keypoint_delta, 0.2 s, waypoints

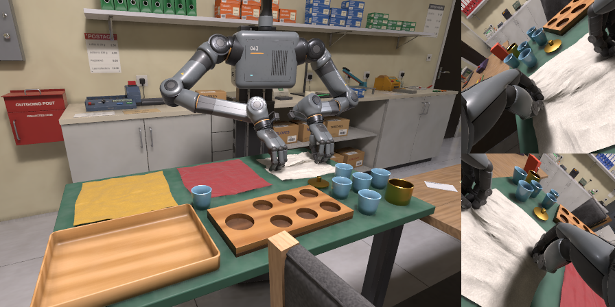R 168 366 902, 5 100 2, 47 0 -88, 0, tips 18 46 119, 24 56 123, 6 58 123, -13 56 121. L 334 366 974, -4 100 -1, -37 0 93, 0, tips 17 -44 120, 25 -58 123, 6 -59 123, -13 -57 121. Base. Camera 381, 0 34 94, 100 -1 0

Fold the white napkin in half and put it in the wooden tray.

R500500500497500504502500496t500495502i500501500m500501501r500499500 L500500500t502487494i499511497m500503499r500501500 B500500500
